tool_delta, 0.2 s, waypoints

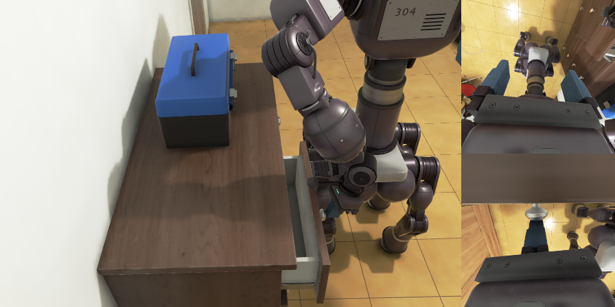R 230 887 730, -32 95 0, -15 -5 99, 0. L 558 490 842, 0 100 0, -100 0 1, 94. Camera 949, -4 66 75, 100 6 0

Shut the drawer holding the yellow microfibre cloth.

R544508516499503500501 L500501500500500500500
